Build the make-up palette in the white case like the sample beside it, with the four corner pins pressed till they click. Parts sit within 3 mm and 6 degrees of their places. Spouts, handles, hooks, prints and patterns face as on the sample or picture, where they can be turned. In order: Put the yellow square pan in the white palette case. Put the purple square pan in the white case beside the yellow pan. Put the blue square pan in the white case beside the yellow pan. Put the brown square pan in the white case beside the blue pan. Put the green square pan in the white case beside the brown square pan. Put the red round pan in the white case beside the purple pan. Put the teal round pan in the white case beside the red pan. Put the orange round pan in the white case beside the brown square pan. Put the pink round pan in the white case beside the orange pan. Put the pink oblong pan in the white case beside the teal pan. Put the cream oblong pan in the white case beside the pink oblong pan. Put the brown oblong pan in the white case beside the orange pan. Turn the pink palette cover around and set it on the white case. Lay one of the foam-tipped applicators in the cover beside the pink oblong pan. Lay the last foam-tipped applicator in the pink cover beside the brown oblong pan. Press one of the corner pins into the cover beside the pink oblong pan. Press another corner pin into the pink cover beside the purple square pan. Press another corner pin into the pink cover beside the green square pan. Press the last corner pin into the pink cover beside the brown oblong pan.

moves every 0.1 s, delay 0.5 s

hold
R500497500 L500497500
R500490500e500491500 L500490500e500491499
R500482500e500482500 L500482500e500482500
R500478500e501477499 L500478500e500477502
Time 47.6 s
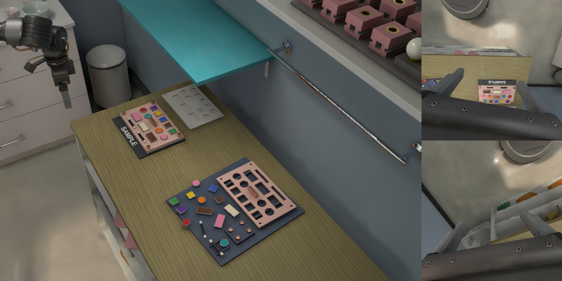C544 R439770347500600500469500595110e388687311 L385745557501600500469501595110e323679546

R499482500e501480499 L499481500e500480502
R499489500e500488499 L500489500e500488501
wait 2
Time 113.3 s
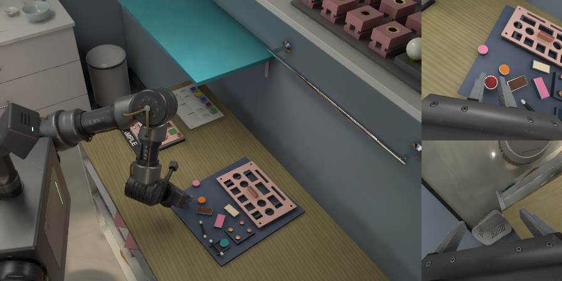C544 R488762339500600500486500599110e431679312 L483811506544575549575500434025e465706498

L496497562e458510587
L496498561e448513584
L496497560e437521583
L496498560500501500500e427533580
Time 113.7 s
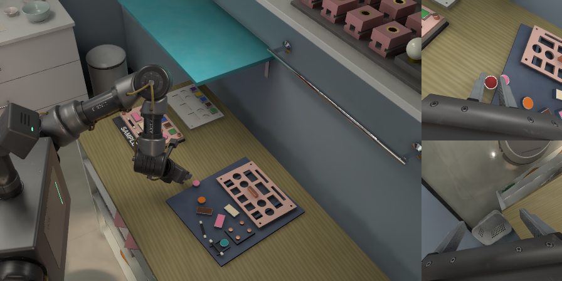C544 R488762339500600500486500599110e431679312 L481810533544575549574500433025e462705524

L496498561e421543572
L496499562e421544557
L496499563e426541542
L496499561501501500500e432537529
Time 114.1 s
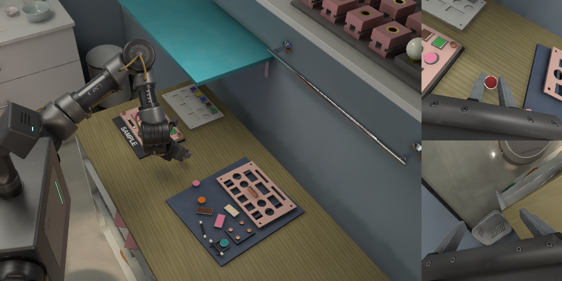C544 R488762339500600500486500599110e431679312 L480809558544575549574500433025e446709558

L496500561e441531519
L496501561e452523512
L497502561500501499500e462515508
L497503560e472509505
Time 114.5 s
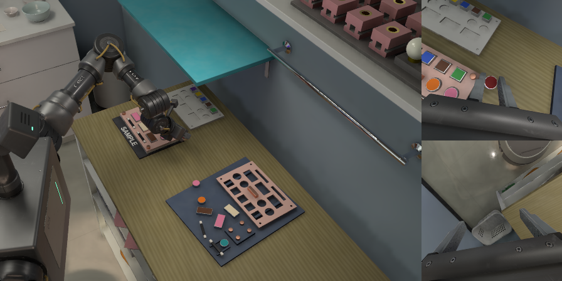C544 R488762339500600500486500599110e431679312 L479809582544576548574500432025e417723587

L498504560
L498503559
L498503559500501500500
L498503559
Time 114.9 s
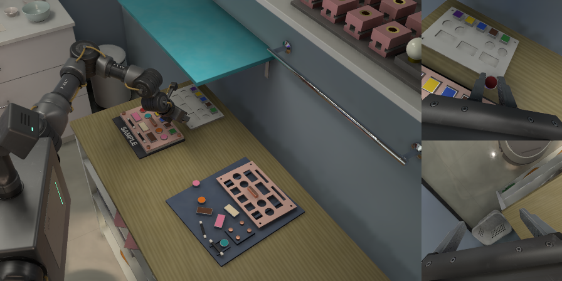C544 R488762339500600500486500599110e431679312 L478809607544575548573501432025e394736596

L499503556
L500502549501501499500
L501502538
L501504527
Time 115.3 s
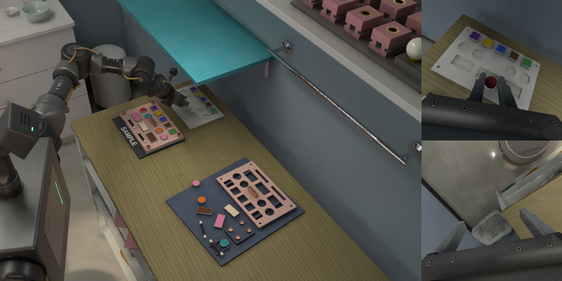C544 R488762339500600500486500599110e431679312 L476810631545575548573500432025e385739597

L501504516500501500500
hold
hold
hold
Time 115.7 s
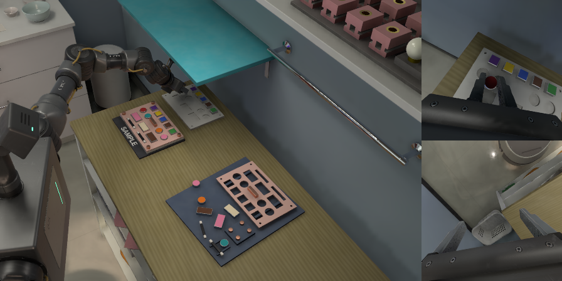C544 R488762339500600500486500599110e431679312 L475812653545575548572500431025e388740597

L501500499
hold
L501503499
L501506499
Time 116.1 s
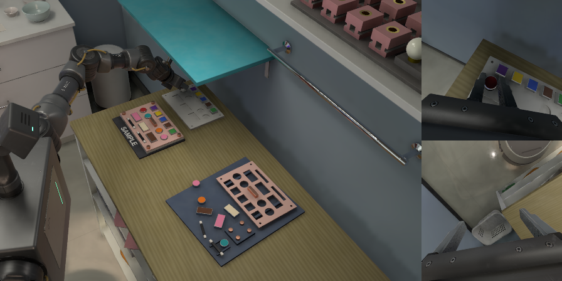C544 R488762339500600500486500599110e431679312 L475813659546575547572500430025e392741596

L501509499
L500509499
L500508500
L500507500
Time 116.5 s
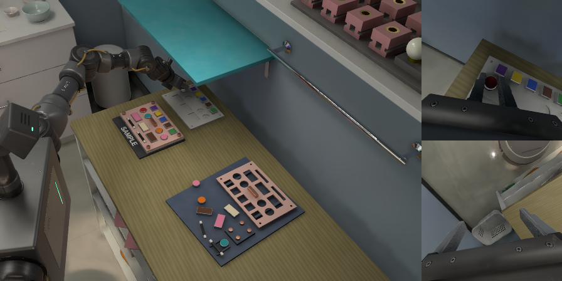C544 R488762339500600500486500599110e431679312 L475813659546575547572500430025e392741596

hold
L500504500
L500502500
hold
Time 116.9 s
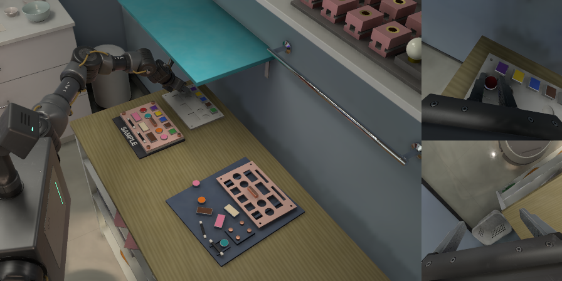C544 R488762339500600500486500599110e431679312 L476816659546575547572500430025e393742596

hold
L500500500
L500498500
L500498500500500501500
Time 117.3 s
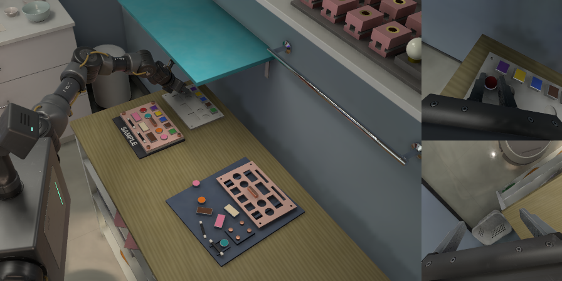C544 R488762339500600500486500599110e431679312 L475817658546575548572500430025e393742596

L500499501
L500501500
L500503500
hold
L500502500
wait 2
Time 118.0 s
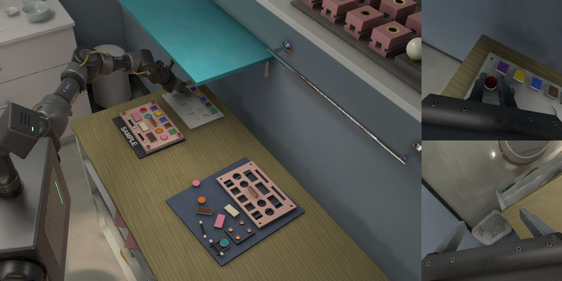C544 R488762339500600500486500599110e431679312 L476817659545575548572501430025e393742596

L500500500
L500498500
hold
L500499500
L499501500
L499503500
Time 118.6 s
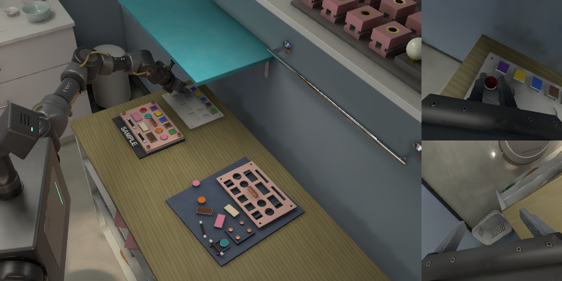C544 R488762339500600500486500599110e431679312 L476817659546575548572501430025e393742596

hold
L500502500
hold
hold
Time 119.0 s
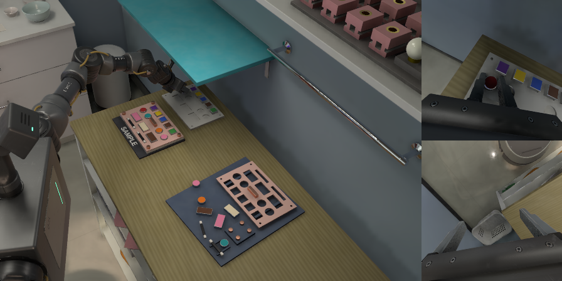C544 R488762339500600500486500599110e431679312 L476817659545575548572501430025e393742596

L500502500499500500510
L500502500499500500508
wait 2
L500496500
L500489500
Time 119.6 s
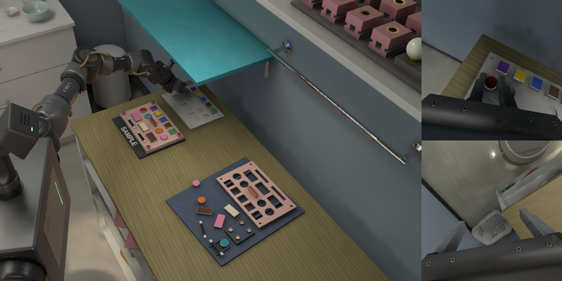C544 R488762339500600500486500599110e431679312 L475817659546575548572501430025e393742596

L501486495
L502489486500501500500
L505493474500502500505
L508496462
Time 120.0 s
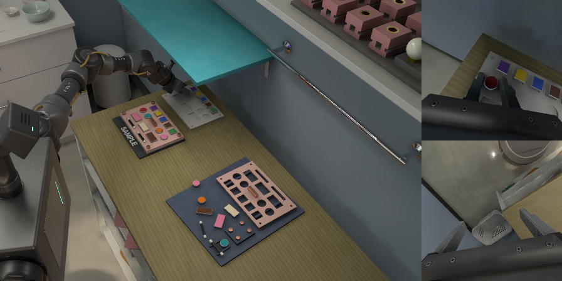C544 R488762339500600500486500599110e431679312 L475818659546576547572500430033e393742596

L511496452500502500500
L512496446500502500500
L513496443500502500500
L513496440500502500500
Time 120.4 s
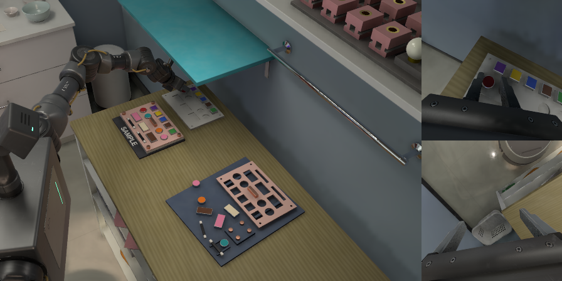C544 R488762339500600500486500599110e431679312 L476814656546576547572500430033e391741596

L513496440e514493498
L513496440500502500500e518491496
L513497440
L512499441499502500500
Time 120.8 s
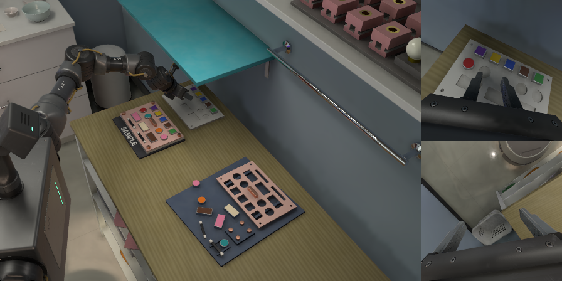C544 R488762339500600500486500599110e431679312 L479812639547575546570500428038e388740597

L513500441499502501500
L513500441500502501500
L513500440500502500500e547489484
L513500441
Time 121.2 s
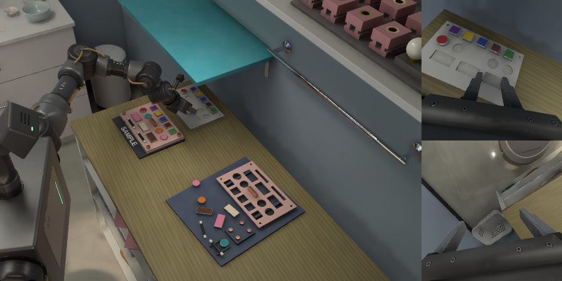C544 R488762339500600500486500599110e432679312 L484810615549575545568500427038e392738596

L513500441500501500500
L513500440500502501500e558485467
L513500440e559477459
L513499440500502500500e560470449
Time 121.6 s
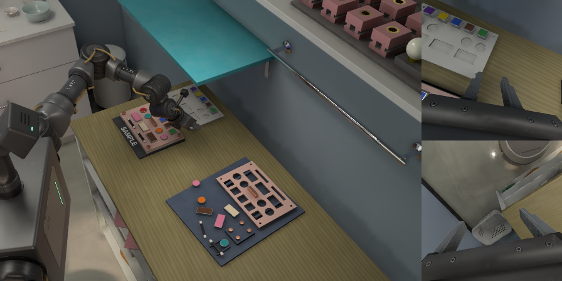C544 R488762339500600500486500599110e432679312 L489810591549575544566500425038e406736593

L512500441e557470442
L512499442500501500500e551475439
L512500441e545479436
L513500441500502500500e538482435
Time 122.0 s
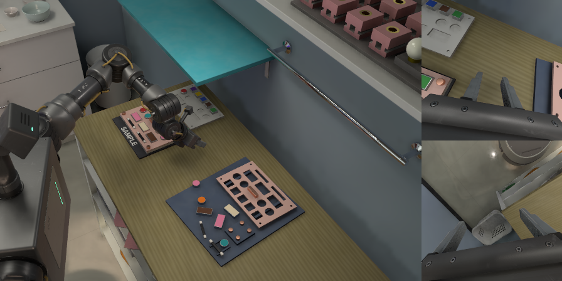C544 R488762339500600500486500599110e431679312 L494810568551575542564500423038e426731583

L513500440e533482430
L513499441500502500500e526488434
L512499440e520489435
L512501440499502501500e515493435
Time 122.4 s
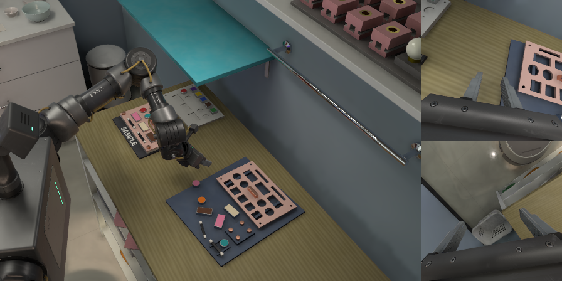C544 R488762339500600500486500599110e432679312 L499810544552575541562500422038e449720561

L512501441e511497439
L513501441500502500500e508503445
L512503441e506509448
L513503441500502500500e504512451
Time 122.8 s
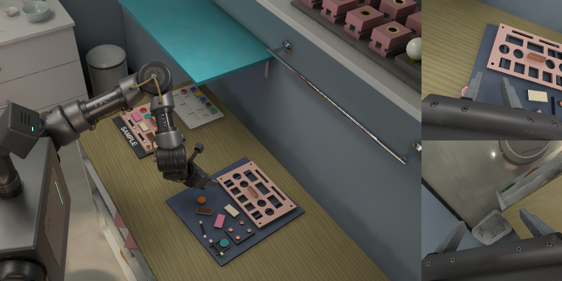C544 R488762339500600500486500599110e432679312 L503810520553575540561500420038e462714534

L512503445500502500500e501510454
L511502451500502499500
L508502462500502499500
L505501472
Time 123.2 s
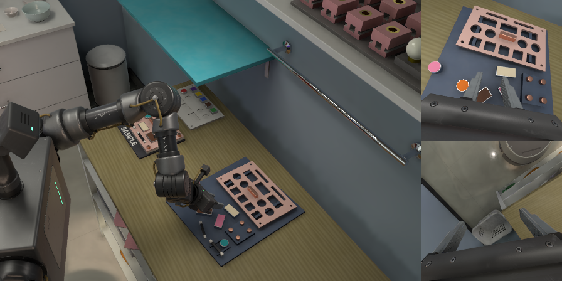C544 R488762339500600500486500599110e432679312 L508810496553575539559500419038e467713509

L503501484499501500500
L502500493
L501500499500501500500
hold
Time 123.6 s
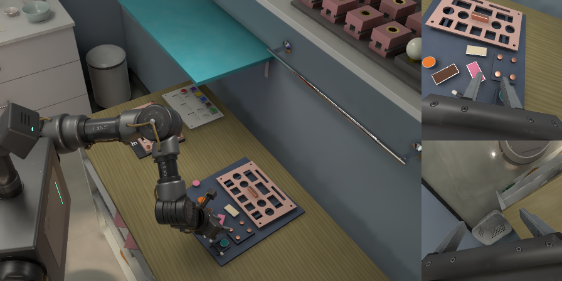C544 R488762339500600500486500599110e432679312 L513812474554575538557500418038e468717490

hold
L500504500
L500508499
L499511499
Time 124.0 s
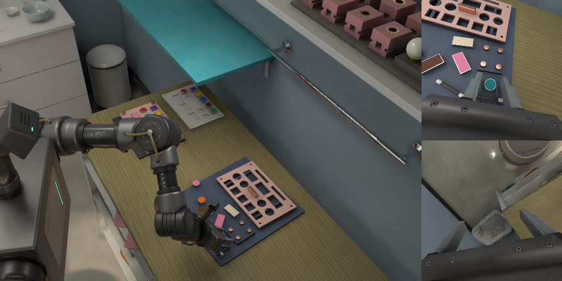C544 R488762339500600500486500599110e432679312 L514812466555575537556500417038e467719484

L499511499
L499510500
L500507500
hold
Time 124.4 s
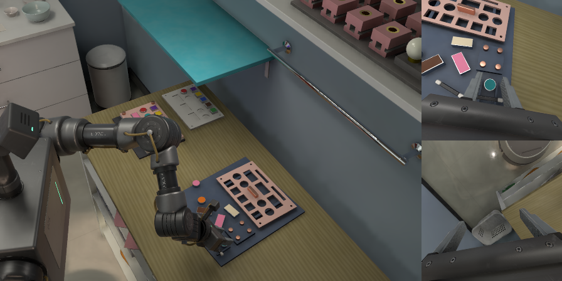C544 R488762339500600500486500599110e432679312 L514813466555575537555500417038e467719484

hold
L500500500
L500500500500500500494
hold
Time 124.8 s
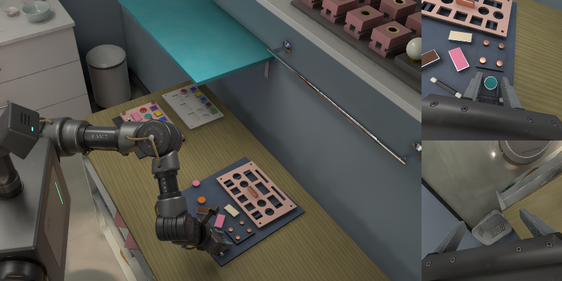C544 R488762339500600500486500599110e431679312 L514817466555575537555500417038e468723483

L500500500500500500494
hold
L500500500500500500494
hold
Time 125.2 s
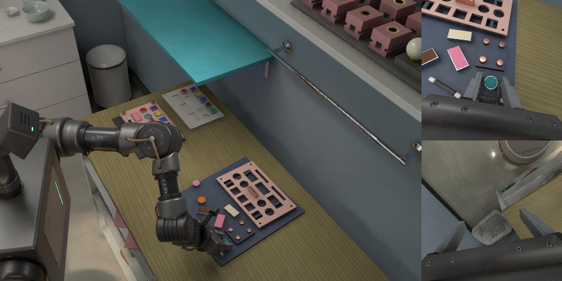C544 R488762339500600500486500599110e432679312 L514818466555575537555500417038e468724483

L500500500500500500494
hold
L499495500500500500494
L499487500
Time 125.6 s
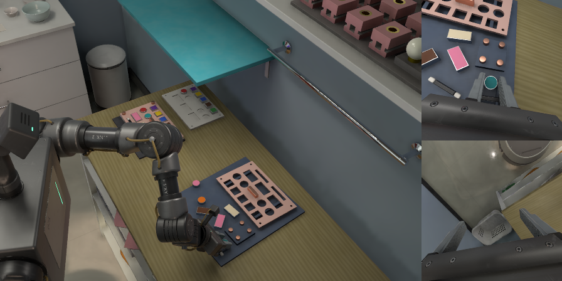C544 R488762339500600500486500599110e432679312 L514818466555575537555500417026e468724483

L499481505
L498481514
L495486526
L493493537e500484532
L491499546
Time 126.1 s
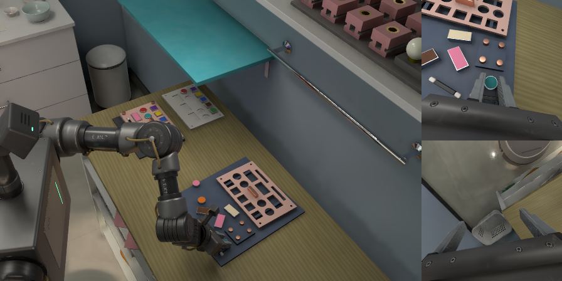C544 R488762339500600500486500599110e432679312 L514817466555575537555500417025e468723483

L490500552500500500500
L489500556
L489500557
L489501558e492493553
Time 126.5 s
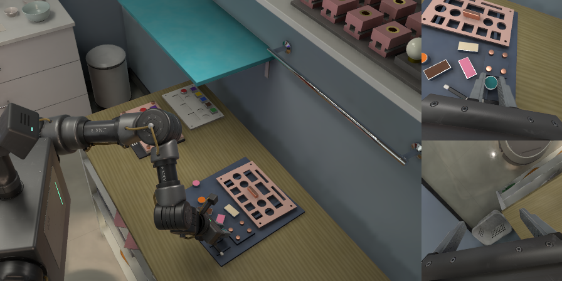C544 R488762339500600500486500599110e432679312 L513810472555575537555500417025e468717488

L489501557500501500500e489494552
L489500557e485495555
L489500556e481503565
L489500556e476509568
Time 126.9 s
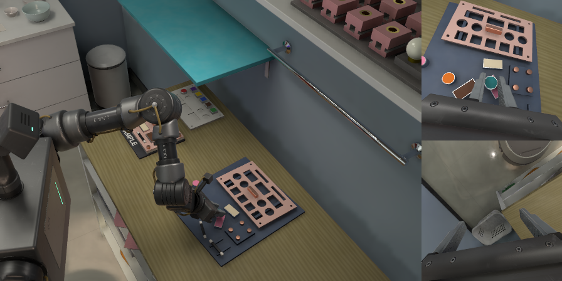C544 R488762339500600500486500599110e431679312 L509810493555575536555500417025e468713505

L489501556e470515572
L489501557500500500500e463517571
L489500556500501500500e455520570
L489500556e449523566
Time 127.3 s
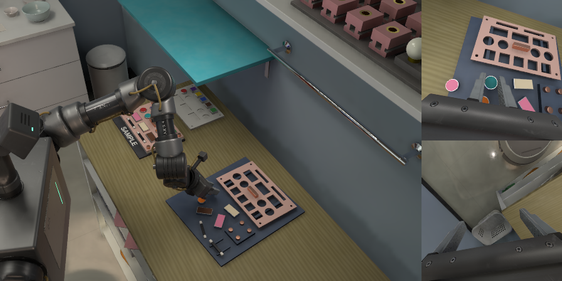C544 R488762339500600500486500599110e431679312 L505810516556575536554500416025e464711527

L488500557e442528563
L489500558
L489500558
L489500557e438523538
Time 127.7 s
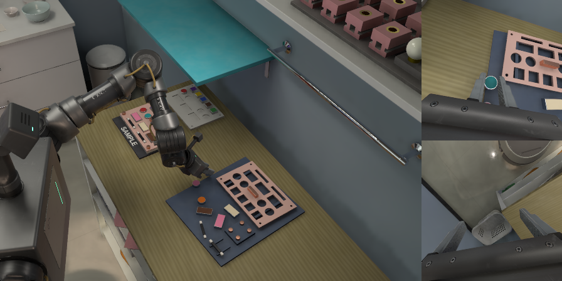C544 R488762339500600500486500599110e431679312 L502811536555575536554500416025e452716555

L489500556500501500500e441522531
L489500556e445518523
L489500557e451513517
L489500556e457509512
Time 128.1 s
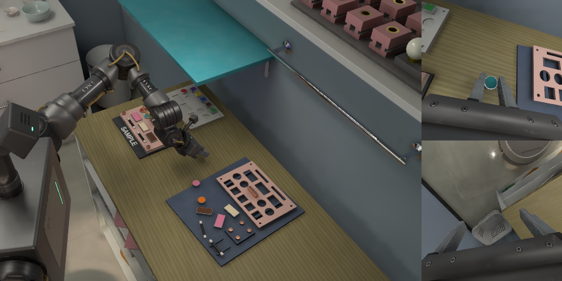C544 R488762339500600500486500599110e431679312 L497811558555575535554500416025e431726579

L489500556500501500500e463507509
L489500555e469507507
L489500556e474508505
L489501556e480506503
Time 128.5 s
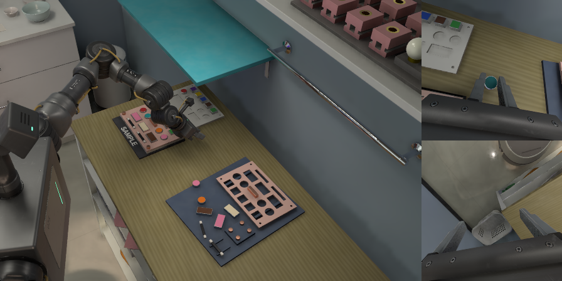C544 R488762339500600500486500599110e432679312 L493811581556575535553500415025e408734592

L489501557e484506502
L489501556500501499500e490503501
L489501556
L490500553
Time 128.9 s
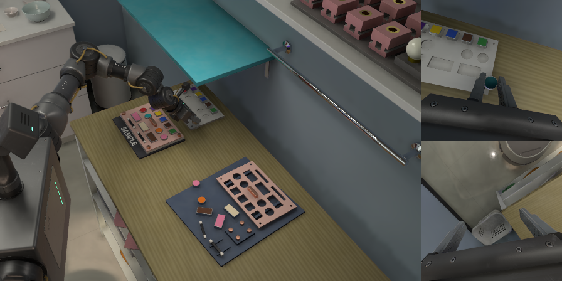C544 R488762339500600500486500599110e431679312 L489811604556576534552500415025e393737596

L490501547501500500500
L493502537
L495504526
L497503516
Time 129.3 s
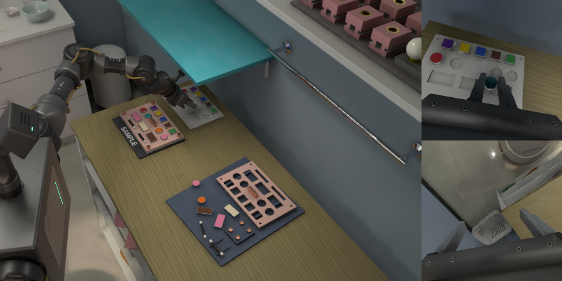C544 R488762339500600500486500599110e431679312 L485811629556575533552499414025e387739597

hold
hold
L500500499
hold
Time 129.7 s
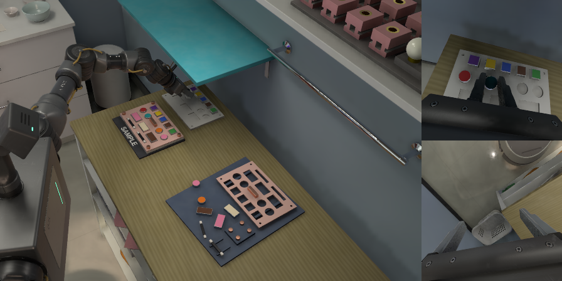C544 R488762339500600500486500599110e431679312 L482812646557575534551500414025e388740597

L500501500
L500503500
L500506500
L500508500
L500509500
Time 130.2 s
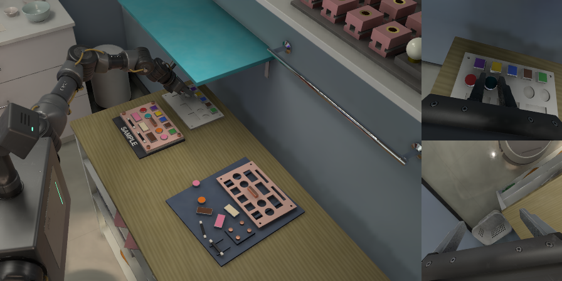C544 R488762339500600500486500599110e431679312 L481813649557575534551500414025e389740597

L501508500
L500507499
L500504499
hold
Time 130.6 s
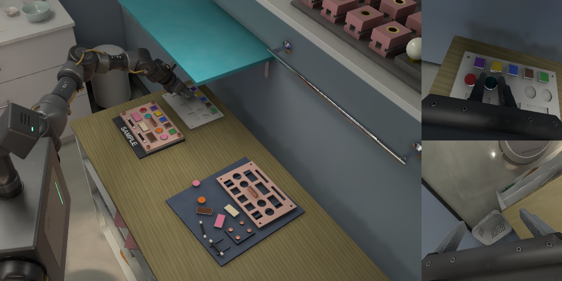C544 R488762339500600500486500599110e431679312 L481814649557575534551500414025e390741597

L500501500500500501500
hold
hold
hold
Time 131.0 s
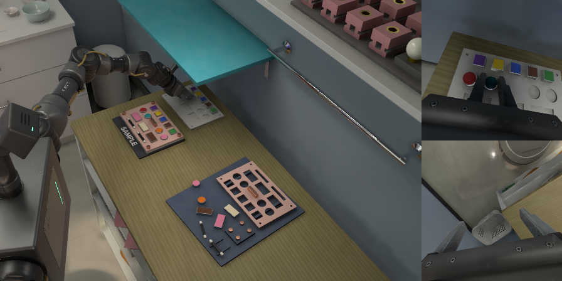C544 R488762339500600500486500599110e431679312 L481817649557575534551500414025e391742597

L500501500500500500510
L500501500500500500508
hold
hold
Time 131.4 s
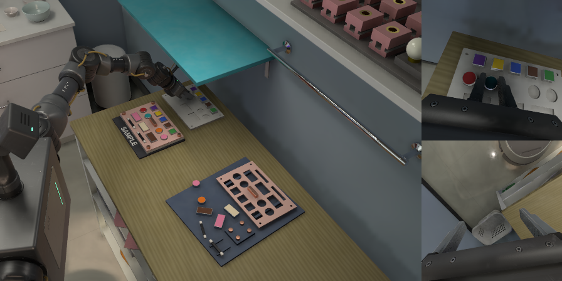C544 R488762339500600500486500599110e431679312 L481817649556575534551500414025e391742596

L500496500
L500489500
L501486495
L501488487500499500500
L503492475500498500505
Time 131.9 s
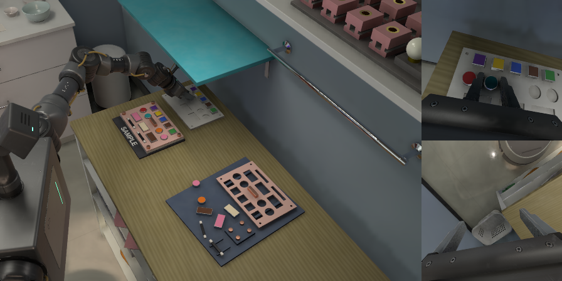C544 R488762339500600500486500599110e431679312 L481818649556575534551500414033e391742596

L504495464500497500500
L506495454500497500500
L506495448500497500500
L506495444499497500500
